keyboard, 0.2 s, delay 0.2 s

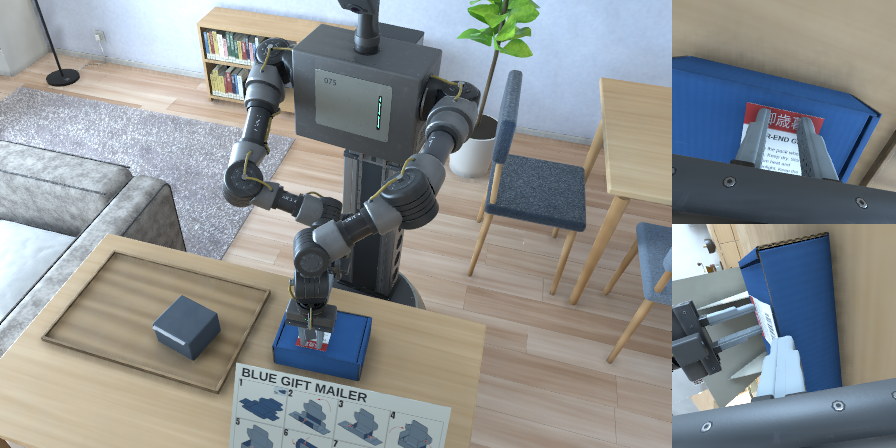R -14 1146 930, -21 37 -90, 8 93 36, 0. L -44 1141 791, -1 100 -5, -97 0 22, 29. Base. Camera 1227, 1 69 73, 100 -1 0

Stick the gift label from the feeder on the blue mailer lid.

R> a2 f4 s5 L> d3 f1 w12
